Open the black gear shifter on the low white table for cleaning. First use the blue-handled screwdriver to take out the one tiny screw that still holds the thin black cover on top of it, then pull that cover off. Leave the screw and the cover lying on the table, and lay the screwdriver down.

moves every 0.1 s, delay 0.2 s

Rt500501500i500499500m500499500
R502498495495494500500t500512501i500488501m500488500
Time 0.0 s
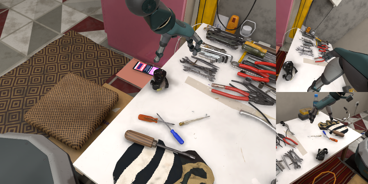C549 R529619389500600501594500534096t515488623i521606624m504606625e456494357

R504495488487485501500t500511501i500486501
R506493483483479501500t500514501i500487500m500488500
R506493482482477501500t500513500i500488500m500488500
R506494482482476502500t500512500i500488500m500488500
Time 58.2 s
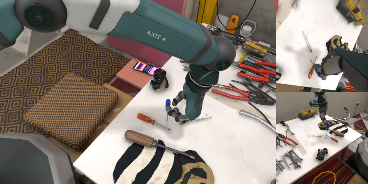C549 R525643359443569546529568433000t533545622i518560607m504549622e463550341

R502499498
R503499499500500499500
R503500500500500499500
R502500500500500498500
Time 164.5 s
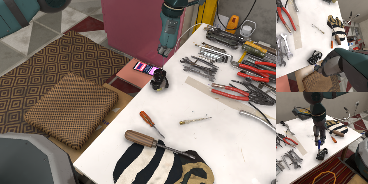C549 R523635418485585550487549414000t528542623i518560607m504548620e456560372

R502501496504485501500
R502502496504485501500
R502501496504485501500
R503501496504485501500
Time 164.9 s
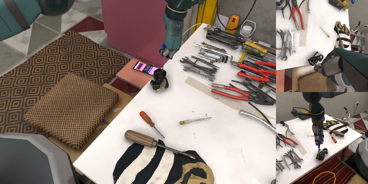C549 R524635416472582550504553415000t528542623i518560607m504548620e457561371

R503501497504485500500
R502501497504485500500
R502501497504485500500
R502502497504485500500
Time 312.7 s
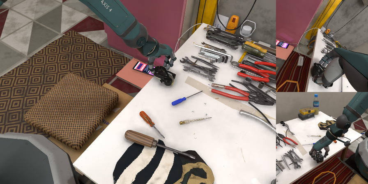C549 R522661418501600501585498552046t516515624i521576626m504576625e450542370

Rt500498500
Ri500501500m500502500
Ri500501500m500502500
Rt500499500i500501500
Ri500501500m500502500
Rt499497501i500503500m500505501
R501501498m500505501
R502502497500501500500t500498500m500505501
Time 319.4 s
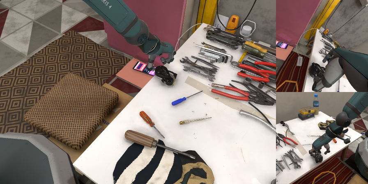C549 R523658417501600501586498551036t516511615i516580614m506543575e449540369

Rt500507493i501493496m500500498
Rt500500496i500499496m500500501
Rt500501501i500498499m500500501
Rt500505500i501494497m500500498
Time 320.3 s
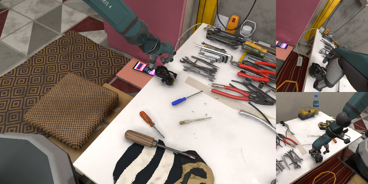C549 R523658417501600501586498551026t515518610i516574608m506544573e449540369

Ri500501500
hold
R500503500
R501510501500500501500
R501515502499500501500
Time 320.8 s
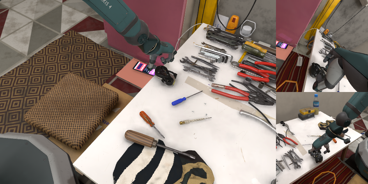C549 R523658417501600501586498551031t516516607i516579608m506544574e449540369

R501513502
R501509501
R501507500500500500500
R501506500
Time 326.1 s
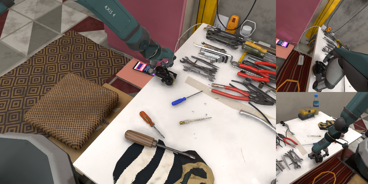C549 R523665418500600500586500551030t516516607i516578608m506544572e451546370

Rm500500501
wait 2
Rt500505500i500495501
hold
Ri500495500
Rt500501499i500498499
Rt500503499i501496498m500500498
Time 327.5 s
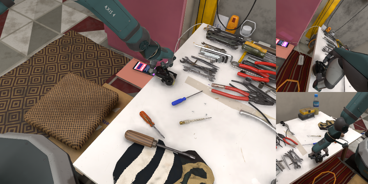C549 R523665418500600500586500551027t516518607i516576608m506544571e451546370

R500499500
Rm500500497
R500498500
R500497500m500500497
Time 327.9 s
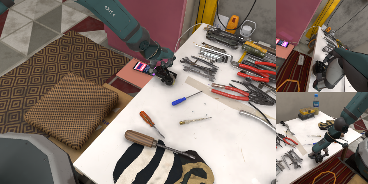C549 R523665418500600500586500551027t517519607i516576608m506544567e451546370

R500497500
R501498500
R501498500m500501499
hold
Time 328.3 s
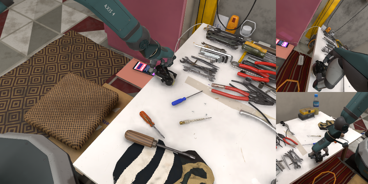C549 R523664418500600500586500551027t517519607i516576608m506544564e451545370

hold
hold
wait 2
R500501500
R500502500
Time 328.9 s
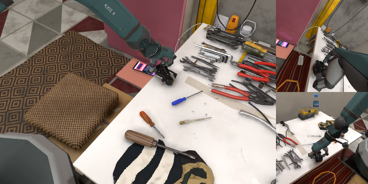C549 R524664418500600500586500551027t517519607i516576608m506545563e451545370

R500502500
R500502500
hold
hold
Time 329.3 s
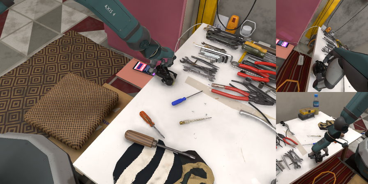C549 R524665418500600500586500551027t517519607i516576608m506545563e451545370

hold
Rt500503499i501496499
Rt501500500i500499500
Rt499498501i500502500
hold
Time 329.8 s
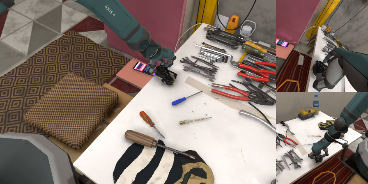C549 R524665418500600500586500551027t517518607i516576608m506545563e451546370

Rm500499502
Rt500499500m500499505
Rt500499499m500498507
Rm500499507
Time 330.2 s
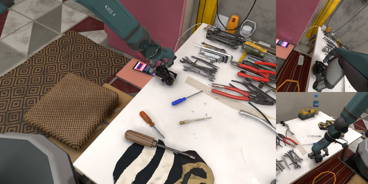C549 R524665418500600500586500551029t516517608i516578608m506544564e451546370

Rm500500506
hold
hold
Rm500500501
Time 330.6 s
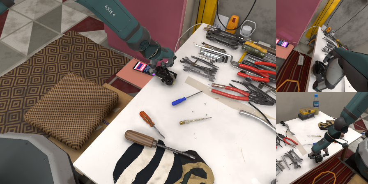C549 R524665418500600500586500551030t516516607i516578608m506543572e451546370

Rm500500501
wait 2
Rt501505500i501495500
hold
Ri500495500
Rt500503500i499501500
hold
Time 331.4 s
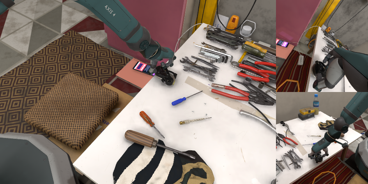C549 R524665418500600500586500551025t516519607i517574608m506543574e451546370

Rt500502500
hold
Rt500503500
Rt500503500
hold
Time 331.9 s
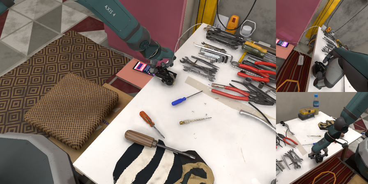C549 R524665418500600500586500551021t517523607i516575608m506543574e451546370

hold
Rt500501499
Rt500501499
Rt500497499i500498499
Rt500499500i501496499m500500499
Rt500502499i501494498m500500497
Rt500505498i501494498
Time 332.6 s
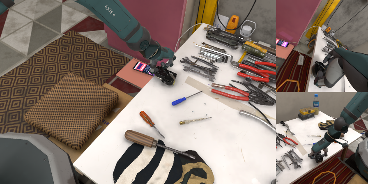C549 R524665418500600500586500551019t517525606i516574607m506543574e451546370

Rt500503500i500496501m500500501
Ri500497502
Ri500497502
Rt501501501i501495501
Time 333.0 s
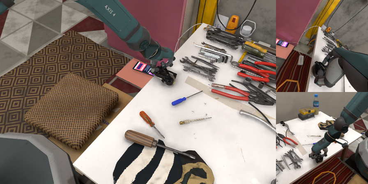C549 R524665418500600500586500551013t517528605i517568607m506543573e451546370

Rt501502501i501495500
Rt501503500i501494499
Rt500503500i500494500
Rt500503500i500495500
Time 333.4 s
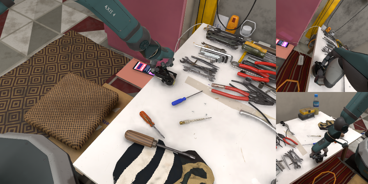C549 R524665418500600500586500551009t518529607i518563608m506543574e451546370

Rt500503500i501495500
Rt500503500i501494500
Rt500503500i501495500
Rt500503500i500495500
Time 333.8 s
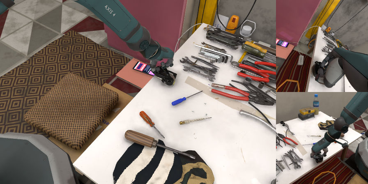C549 R524665418500600500586500551002t518533607i519556608m506543574e451546370

Rt500503500
Rt500504499
hold
Rt500504500
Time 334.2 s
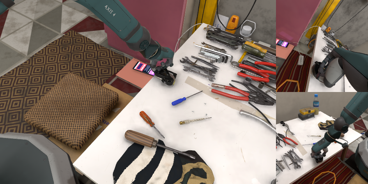C549 R524665418500600500586500551000t518537607i519551608m506543574e451546370

Rt500504500
Rt500504500
Rt500502498i500497498
Rt501504497i501495497m500500497
R500499500t501502498i501496498
R500497500t501503498i501496497m500500497
R500496500t501504498i501496497m500500497
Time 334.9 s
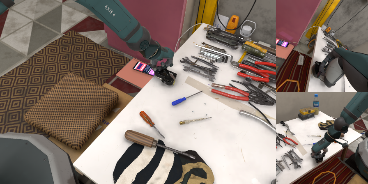C549 R524665418500600500586500551000t518540606i519551608m506543572e451546370

Ri501495497m500500497
Rt501505497i501495497m500500497
Rt501506497m500500497
Ri501494497m500500497
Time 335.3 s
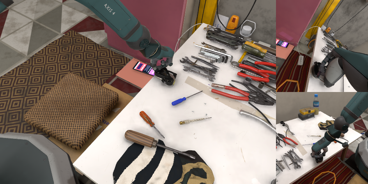C549 R524664418500600500586500551000t518540606i520550608m506544568e451545370

Rt500503498i500498498m500500499
Rt498493502i498509501m500500503
Rt496480502i496522501m500500506
Rt497477502i497523501m500500506
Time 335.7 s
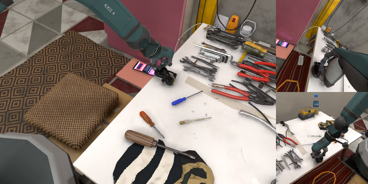C549 R524664418500600500586500551000t518540606i521551608m506544566e451545370

Ri497520500m500500505
Rt500491500m500500503
Rt501496499i499505499
hold
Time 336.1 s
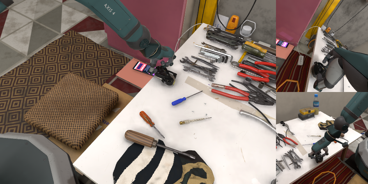C549 R524664418500600500586500551027t515518608i517576609m506543573e451545370

hold
hold
R499501499
R498502499
R499503499
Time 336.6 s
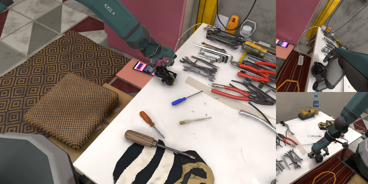C549 R524664418500600500586500551032t516515607i516579608m506543574e451545370

R500503500
hold
hold
hold
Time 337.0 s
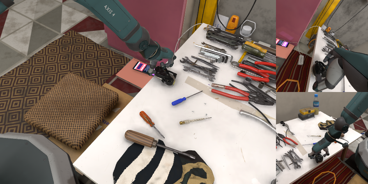C549 R523665418500600500586500551032t516515607i516579608m506543574e451545370

Rt501505499i501494500
hold
Ri500496500
Rt500501500
Rt500503500i500497499m500500498
Rt500504499i501495498m500500497
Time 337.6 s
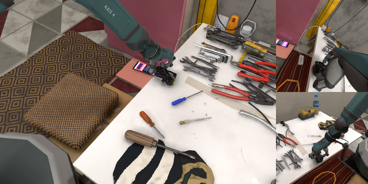C549 R523665418500600500586500551025t517519606i517574608m506543574e451545370

Rt500504499i501495498m500500497
Rt500504499i500496499m500500497
Rt500498501i499503502m500500503
Ri499504502
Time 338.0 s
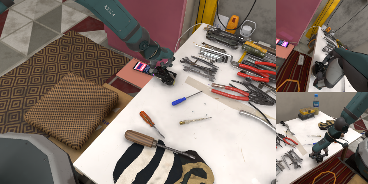C549 R523665418500600500586500551019t516523606i517570606m506543571e451545370

hold
hold
hold
R500499500
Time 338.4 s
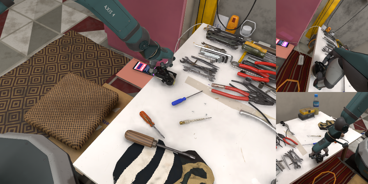C549 R523665418500600500586500551022t516521607i517572608m506543574e451545370

R500498500
R500498500
hold
hold
Rt499496500i499506500
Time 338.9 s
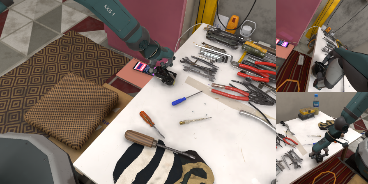C549 R523665418500600500586500551022t516521607i517573608m506543574e451545370

Rt499494501
hold
hold
hold
hold
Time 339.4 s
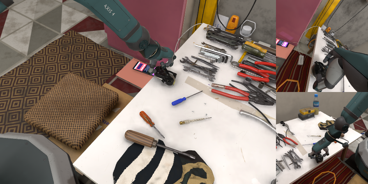C549 R523665418500600500586500551030t515516607i516578608m506543574e451545370

R500500497
R501501495500501500500
R501501496
R501502499
R500502500
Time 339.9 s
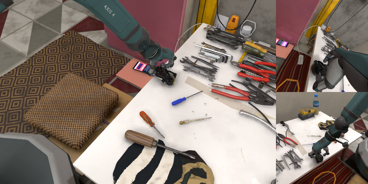C549 R523665416500600500586500551031t515515608i516578608m506543574e451545370

hold
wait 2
Rt501504499i501495500
hold
Ri501495500
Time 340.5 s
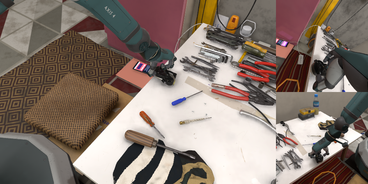C549 R523665416500600500586500551031t515515608i516578608m506543574e452545370

Rt500501499i500499499
Rt500504499i500496499m500500499
Rt501508498i501493497m500500497
Rt501510498i502491497
Rm500500497
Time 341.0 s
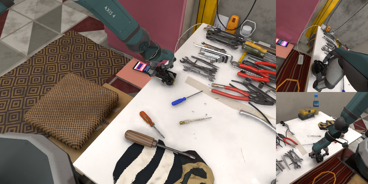C549 R523665416500600500586500551026t516518607i516575608m506543574e452545370

Ri501490497m500500497
Rm500500497
Rm500500497
hold
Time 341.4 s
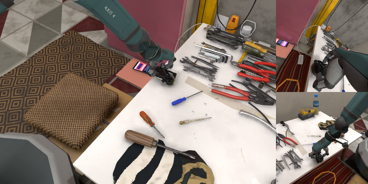C549 R523665416500600500586500551026t516518607i517575608m506544570e452545370

Rm500500497
R500497500
R500492500m500500497
R500491500
hold
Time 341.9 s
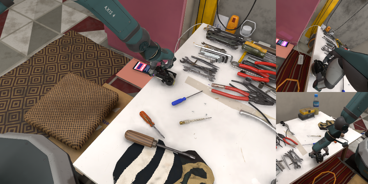C549 R523665416500600500586500551026t516518607i516575608m506544565e451545370

Rm500501499
hold
R500499500
hold
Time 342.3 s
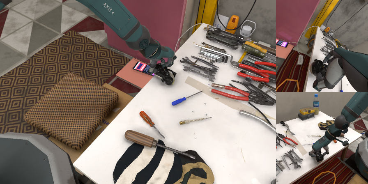C549 R523663416500600500586500551026t516518607i516575608m506544564e451544369

hold
hold
R502501498501502501500
R503502497503505501500
R503502496504506502500
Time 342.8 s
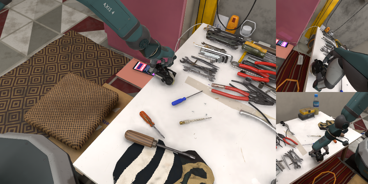C549 R523663416500600500586500551026t516518607i516575608m506545563e451543369

R503502496504506502500
R504502496504506502500
R504501496504506502500
R504500495504506501500
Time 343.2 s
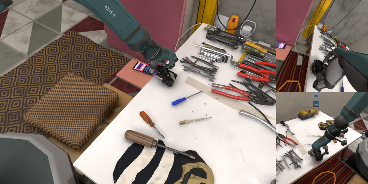C549 R524664415498600505590500544026t516518607i516575608m506545563e452544368

R504501495503506501500
R503502496503505502500
R502503498502504501500
R501502499502503501500
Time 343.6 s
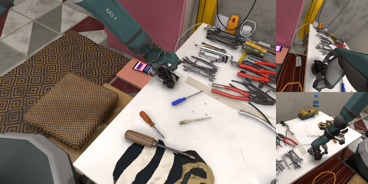C549 R526664414497599510594499535026t516518607i516575608m506545563e453545367

hold
R500500500500500500500
hold
Rt499507498i501493498
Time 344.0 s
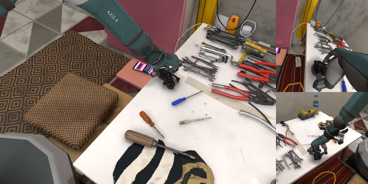C549 R527665413496599513595500531026t516518607i516575608m506545563e453546367

Rt500502499i501497499
Rt499499500i500501500
Rt500497501i500503500
Rt500496502i499504500
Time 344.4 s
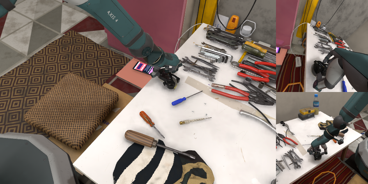C549 R527665413496599513595500531026t516518607i516575608m506545563e453546367

Rt500498501m500499504
Rt500499500m500499507
Rm500499507
Rm500500506
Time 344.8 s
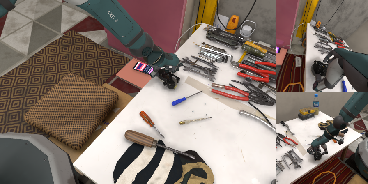C549 R527665413496599513595500531031t516515608i516579608m506544564e453546367

Rm500500504
hold
Rm500500502
hold
